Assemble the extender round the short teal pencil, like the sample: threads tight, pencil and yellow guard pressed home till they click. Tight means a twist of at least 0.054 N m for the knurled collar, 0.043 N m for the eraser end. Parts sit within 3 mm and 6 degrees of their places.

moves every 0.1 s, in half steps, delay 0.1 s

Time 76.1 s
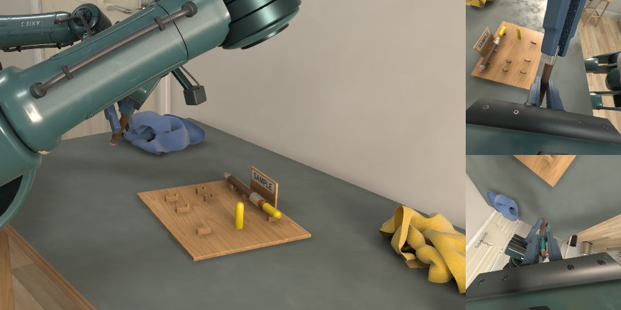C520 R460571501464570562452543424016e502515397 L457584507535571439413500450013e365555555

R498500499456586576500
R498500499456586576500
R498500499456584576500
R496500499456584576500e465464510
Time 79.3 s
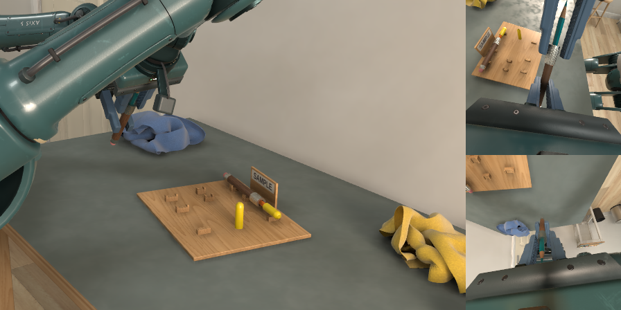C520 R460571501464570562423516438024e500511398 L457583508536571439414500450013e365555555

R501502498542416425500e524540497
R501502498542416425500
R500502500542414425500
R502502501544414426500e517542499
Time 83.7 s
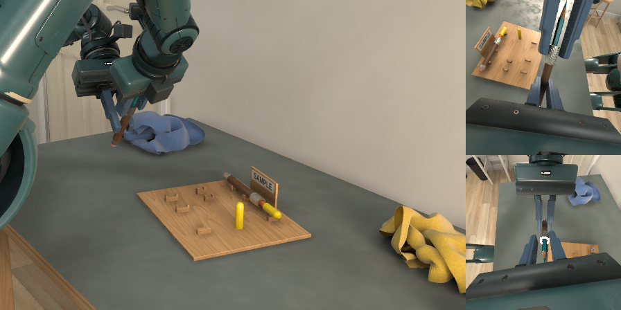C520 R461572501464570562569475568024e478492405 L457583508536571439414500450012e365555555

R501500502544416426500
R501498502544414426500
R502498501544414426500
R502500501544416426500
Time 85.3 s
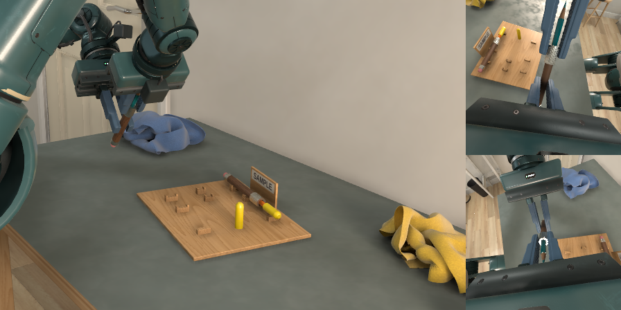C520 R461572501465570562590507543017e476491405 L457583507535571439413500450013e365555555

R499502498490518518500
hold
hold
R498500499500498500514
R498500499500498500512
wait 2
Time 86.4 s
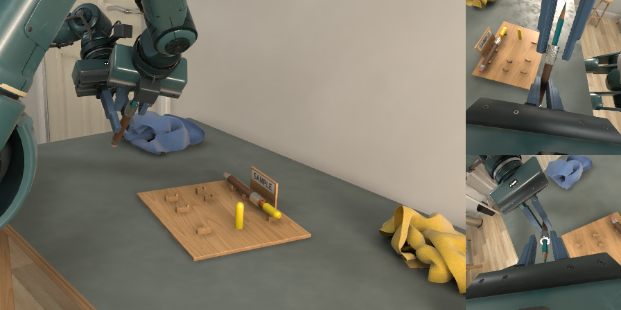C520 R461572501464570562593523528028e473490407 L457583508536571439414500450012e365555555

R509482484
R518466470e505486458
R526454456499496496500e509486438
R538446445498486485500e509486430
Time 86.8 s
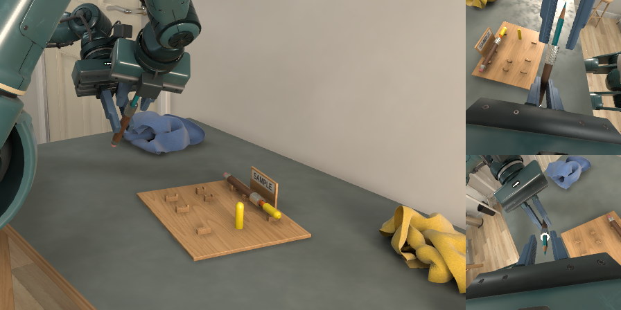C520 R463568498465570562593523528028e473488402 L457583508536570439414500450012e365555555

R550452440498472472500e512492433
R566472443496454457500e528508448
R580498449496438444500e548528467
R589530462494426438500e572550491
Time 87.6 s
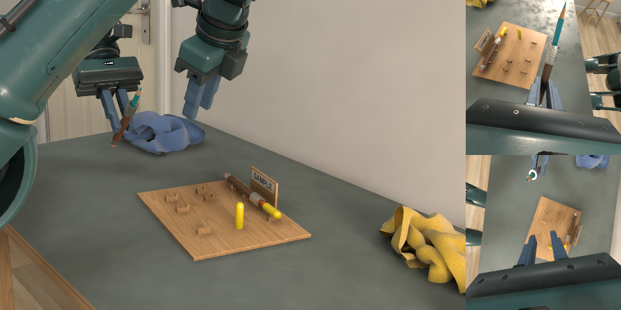C520 R491569480479592534546479586028e491498390 L457583508536571439414500450012e365555555

R557598499479408460500e533562564
R542596498476412468500
R532586499479422475500
R519564500484442483500
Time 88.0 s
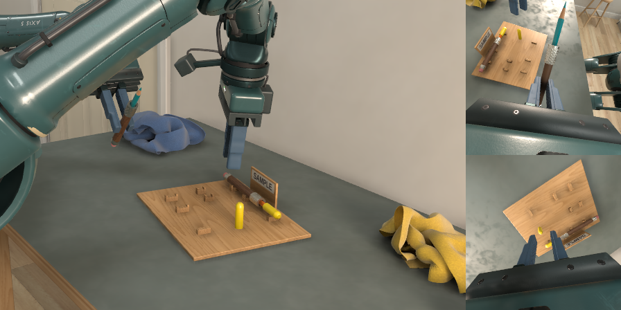C520 R503588479493599510478489597028e497510403 L457583508536571439414500450012e365555555

R511540499489464488500
R502520499494482494500
hold
hold
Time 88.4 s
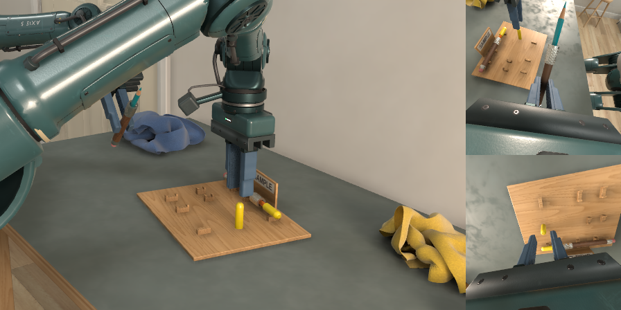C520 R506598479500600499449501586028e498515410 L457583508536571439414500450012e365555555

hold
R502508501
R502518501e511518497
R502532501502502501500e518530497
R502542501
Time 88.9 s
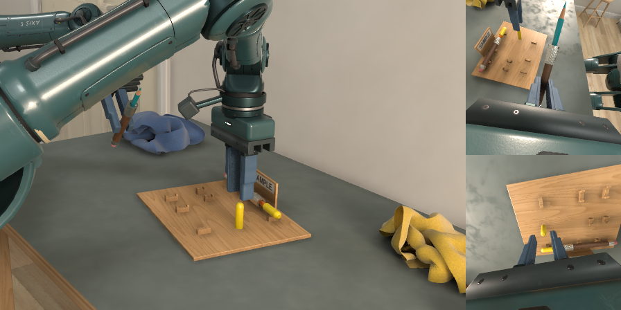C520 R506600479501600499449501586028e498517410 L457583508536571439414500450012e365555555

R502540501
R502532501
R500522500
R500512500
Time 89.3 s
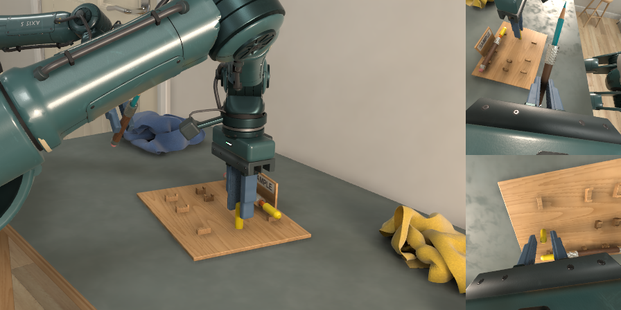C520 R507608479500600500450500586028e501522411 L457583508536571439414500450012e365555555

hold
hold
R500500500499500502472
hold
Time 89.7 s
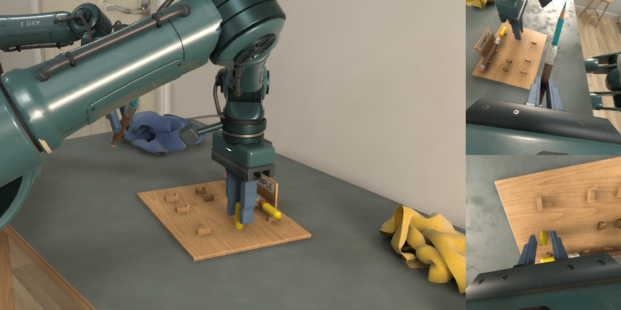C520 R507609479500600500450500586028e501523411 L457583508536571439414500450012e365555555

hold
hold
hold
hold
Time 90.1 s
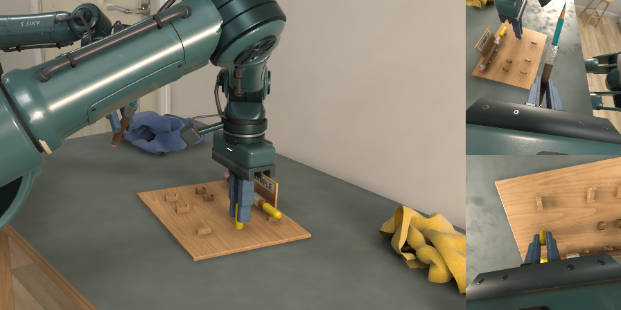C520 R507609479500600500450500586012e501523411 L457583508536571439414500450012e365555555

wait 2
R500494500
R500484500
R498468499502500501500
R496454501506500502500
R487434502511500505500
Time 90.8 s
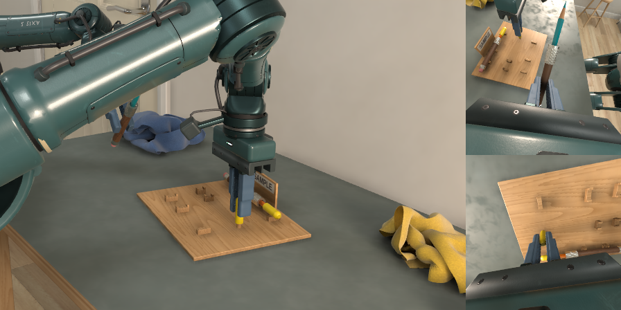C520 R507606479499600500450499586012e501521410 L457583508536571439414500450012e365555555

R476418503517500512500
R461402505526500516500
R446396504533500521500
R433394507537500524500
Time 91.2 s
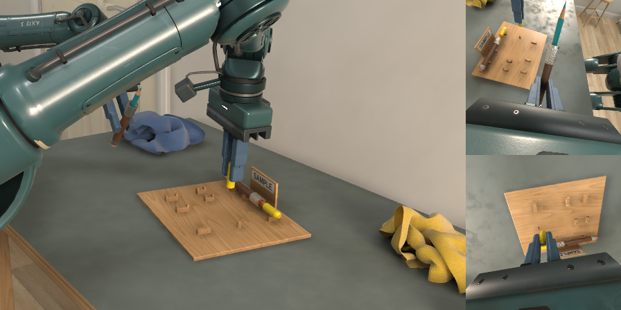C520 R502589480493599513450485585012e501515400 L457583508536570439414500450012e365555555

R426394509537500524500
R419400513537500524500e498484439
R416406516537500522500
R418424521535498521500
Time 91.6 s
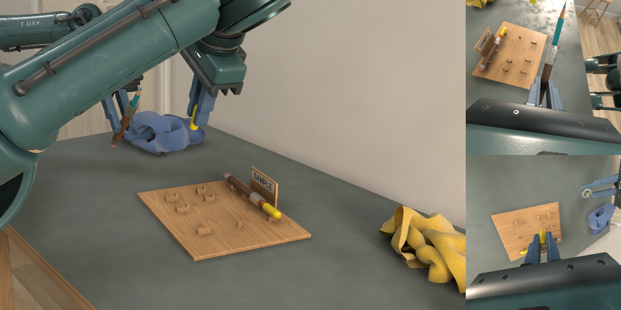C520 R486567482477589539455455577012e502511385 L457583508536571439414500450012e365555555

R426444523530498520500
R445470523521500515500
R465488519514500509500
R482498511509500505500
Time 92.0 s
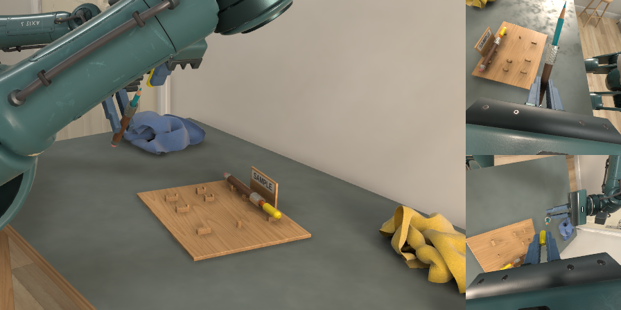C520 R471555486466576556462434565012e502510381 L457583508536571439414500450012e365555555

hold
R500500500
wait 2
R502502501
R501506502
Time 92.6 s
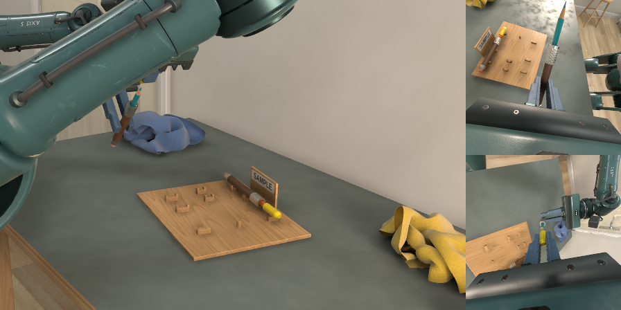C520 R469554487465572559464431563012e502511381 L457583508536571439414500450012e365555555

R500510506
R496514511501500502500
R493518517
R490524518
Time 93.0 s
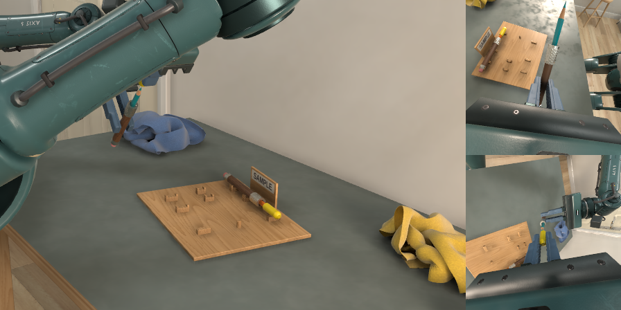C520 R469556489464572559464431563012e502512382 L457583508536571439414500450012e365555555

R488524519
R488522519
R491520516
R491516514
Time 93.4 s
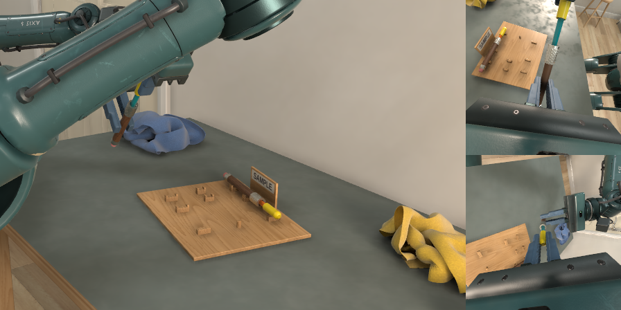C520 R467561492464572559464431562012e503512387 L457583508536570439414500450012e365555555

R493512510
R495510509
R496508507
R496508507
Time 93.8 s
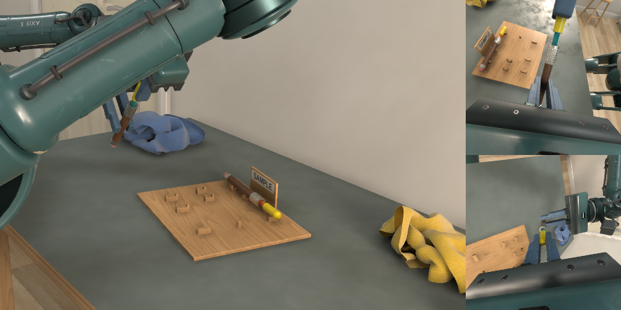C520 R465564495464572560464431562012e502513390 L456584508536571439414500449012e364555555

hold
hold
hold
R498502499
R501498498
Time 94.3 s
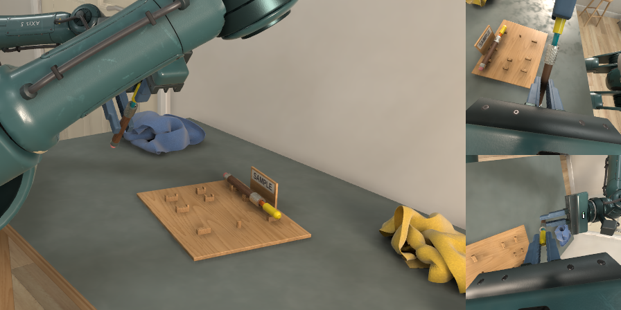C520 R465564495464572560464430562012e502513390 L456584508535571439414500449012e364555555

R501496496
R501496496
hold
hold
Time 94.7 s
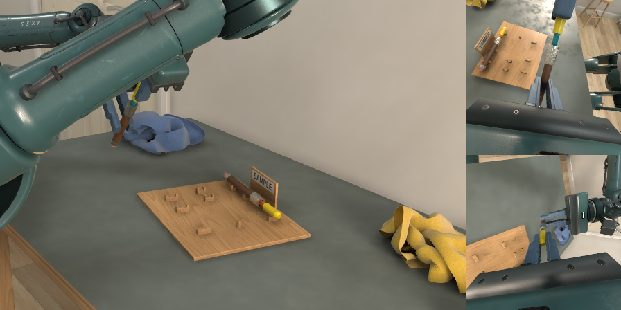C520 R465563494464572560464430562012e502513389 L457583508536570439414500450012e365555555

hold
hold
R502498499
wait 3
R501498498501500498522
hold
R500500500500500500500
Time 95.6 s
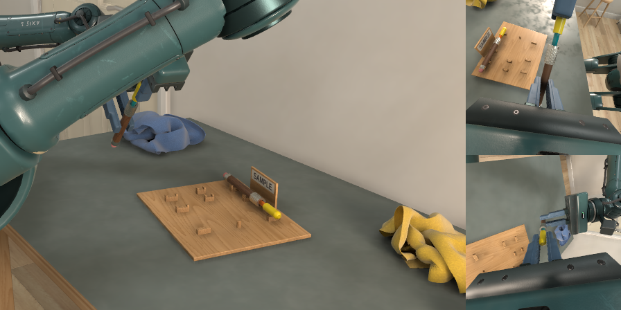C520 R466563494464572560464430562019e502513389 L457583508536571439414500450012e365555555

R500502500
hold
hold
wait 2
R502494494
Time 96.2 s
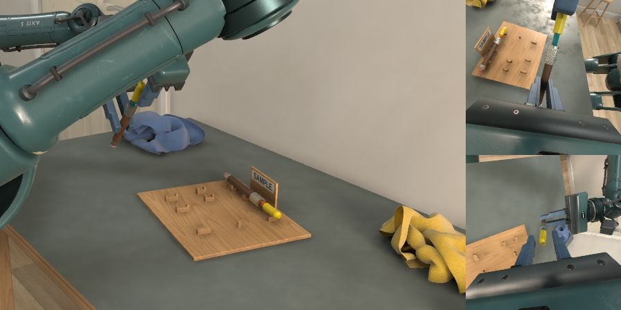C520 R466563494464572560464430562034e502513389 L457583508536571439414500450012e365555555

R506486487
R513472477
R521464467499498498500
R532460451497492491500
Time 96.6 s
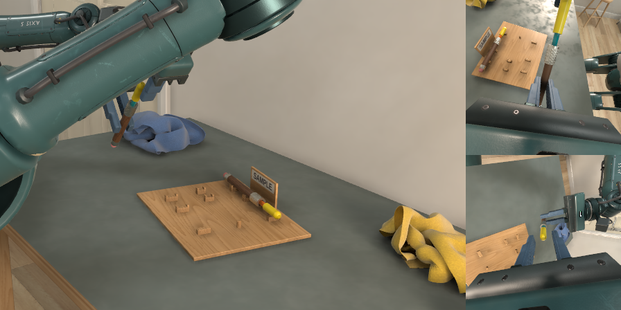C520 R468559491464572560464430562034e503512386 L457583508536571439414500450012e365555555

R541464433496486484500 L502502499502500501500
R551478415495478475500e498502430 L512508493509500505500
R558494401491470468500 L525516487518502510500
R563510392488464465500 L544528478531504516500
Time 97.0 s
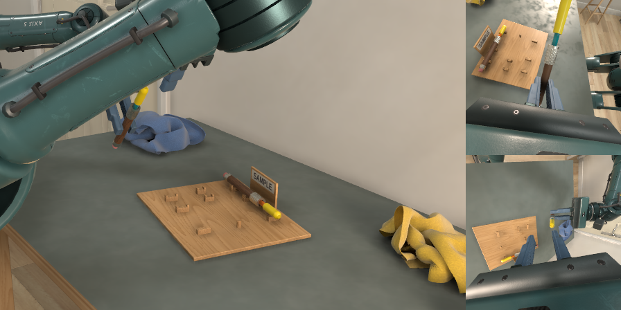C520 R477553476468578553447439559034e503513373 L458584507534574442414500450012e366555555

R566524388488462465500 L559540472544504522500
R568532387487460467500e498518458 L569546465553504527500e659470486
R566534388485460468500e493526435 L571550465556504530500
R559530395486462471500e489528440 L561554471554504529500
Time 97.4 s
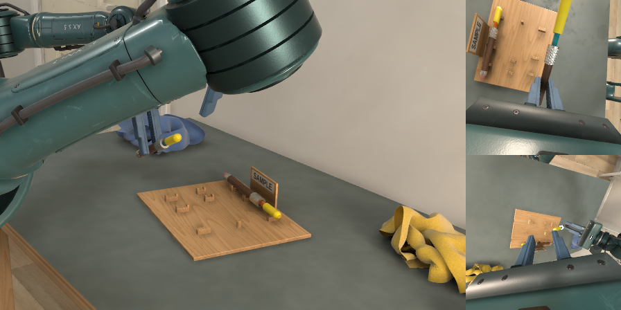C520 R491558453476589538420460545034e502517358 L471593501518593468412501453012e392552555

R553526408487466475500 L549554477549504525500
R540516433489474482500 L531542487536504517500
R526512458491484489500 L514530494522502511500
R512506481495492494500 L504518499511502505500
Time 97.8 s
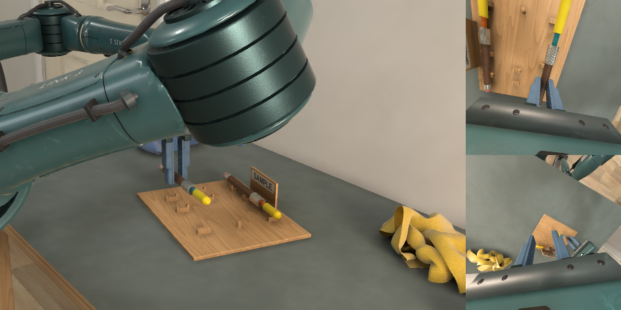C520 R500562435484595527407476528034e500523348 L480603497501600498410500456012e419548545

R504502493
L500500500500500500500
hold
L500500500
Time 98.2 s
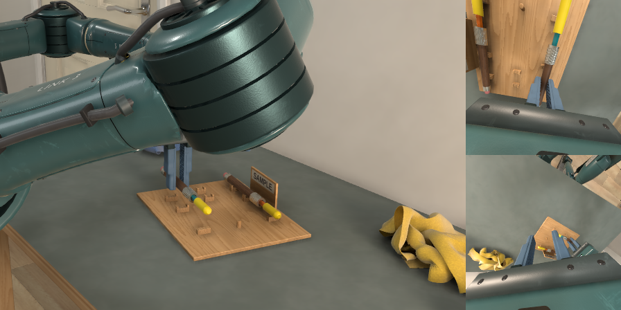C520 R501563434485595526406478527034e500524346 L480604497500600501410500456012e422548543

L500506500
L498512499
L498520499
L501526498
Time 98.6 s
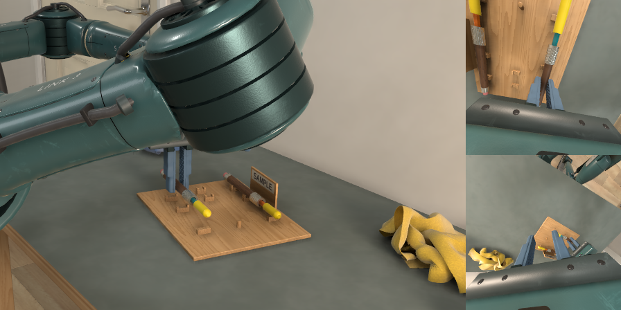C520 R501563434485596526406478527034e500523346 L480606497500600501410500456012e422549543

L501526498
L500520500
L500512500
L500506500
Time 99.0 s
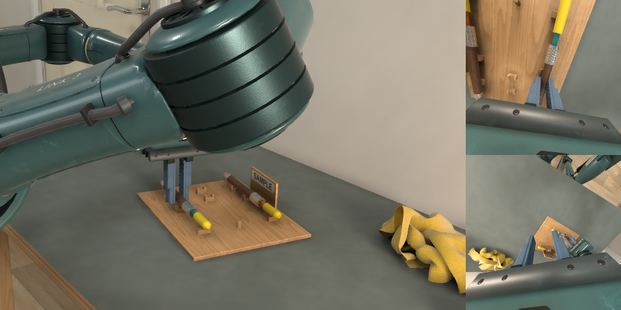C520 R501563434485596526406478527034e500523346 L480611497500600501410500456012e422551543

hold
hold
hold
L500500500502498501515
hold
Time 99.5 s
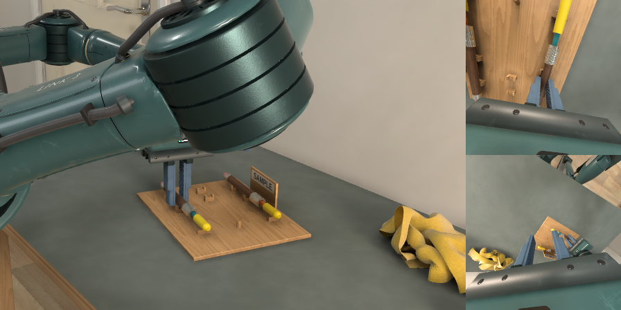C520 R501563434485595526406478527034e500523346 L480611497500600501410500456012e422552543

L500500500500500500500
hold
L500498500
L500492500
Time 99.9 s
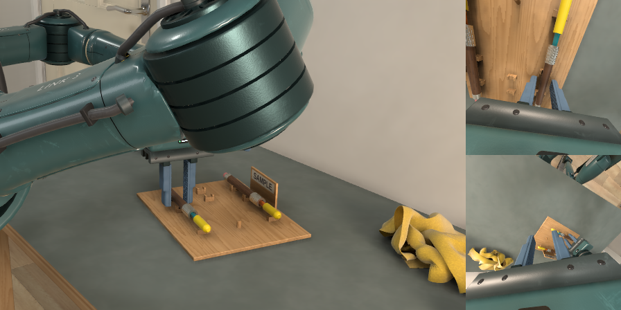C520 R501563434485596526406478527034e500523346 L480611497500600501411500455027e422552543

L500480500
L498466499
L492452500e496468501
L486440498
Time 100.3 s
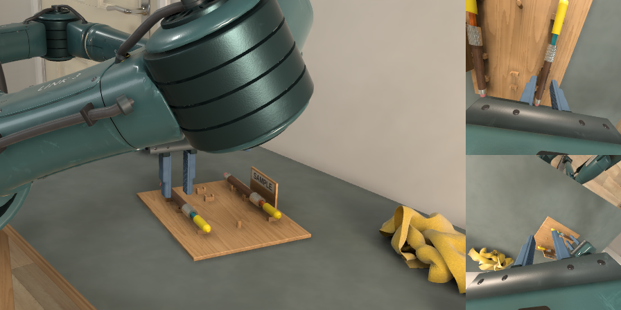C520 R501563434485595526406478527034e500523346 L480606497500600501411500455027e422550543

R500500500 L480436498
L476440497
L476452497
L482468497
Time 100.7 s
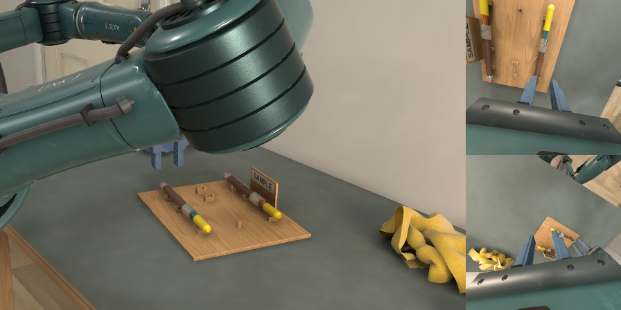C520 R501563434485595526406478527034e500524346 L475594496500600501411500455027e419543544

L490482499
hold
hold
hold
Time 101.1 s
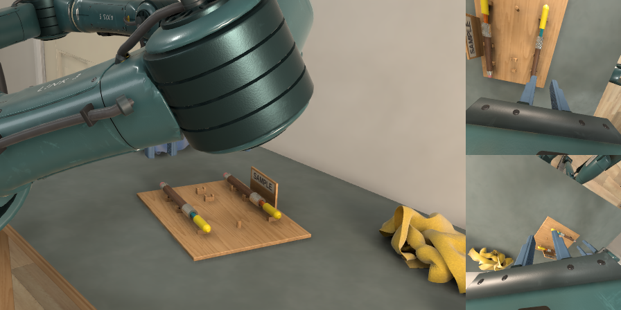C520 R501563434485595526406478527034e500524346 L473590496500600501411500455027e418541544

hold
hold
hold
hold
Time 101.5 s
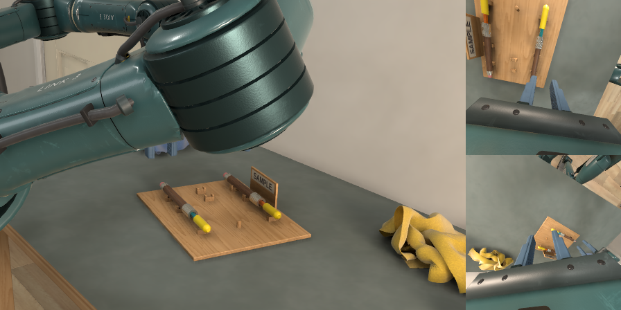C520 R501563434485595526406478527034e500524346 L473590496500600501411500455027e418541544

hold
hold
hold
hold
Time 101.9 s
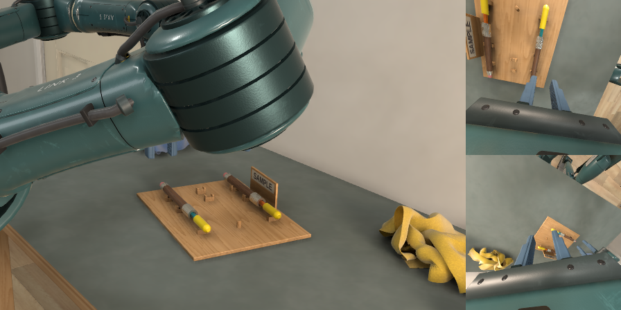C520 R501563434485595526406478527034e500524346 L473590496500600501411500455027e418541544

done
